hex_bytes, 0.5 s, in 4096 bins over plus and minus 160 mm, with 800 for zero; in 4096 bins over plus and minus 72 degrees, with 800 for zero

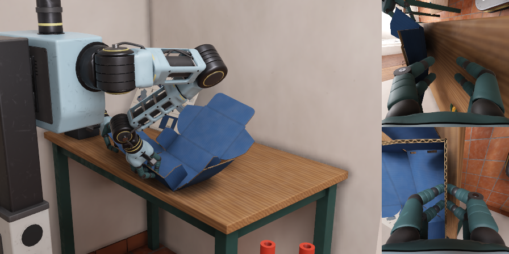R -129 549 1394, 30 79 53, -67 57 -47, 0, tips 19 -6 129, 19 6 130, -19 6 130, -19 -6 130. L -265 556 1690, 60 50 -63, -35 87 36, 38, tips 19 27 131, 19 -27 131, -19 -27 131, -19 27 131. Base. Camera 611, 0 28 96, 100 0 0

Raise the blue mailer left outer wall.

7A885C89C7FE8C6774FFF80080080080080080080080080080080080080143498867A7FE806A90800800800800800800800800800800800800800800800
